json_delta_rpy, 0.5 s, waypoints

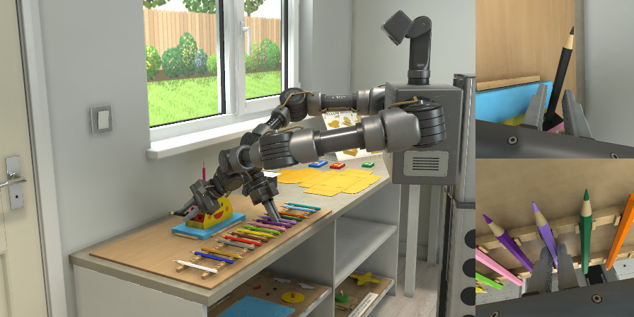R 495 -90 30, -46 19 -87, -38 -92 0, 9. L 781 64 82, 76 -3 -65, 55 -51 66, 22. Base. Camera 284 1664 614, 19 -96 -20, -98 -19 -2

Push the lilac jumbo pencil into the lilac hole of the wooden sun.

{"right": {"position": {"x": 45.1, "y": -30.6, "z": 77.4}, "rotation": {"roll": -11.9, "pitch": -19.4, "yaw": -17.7}, "grip": 0.00}, "left": {"position": {"x": -87.3, "y": 30.5, "z": 2.5}, "rotation": {"roll": 15.2, "pitch": 17.8, "yaw": -18.2}}}
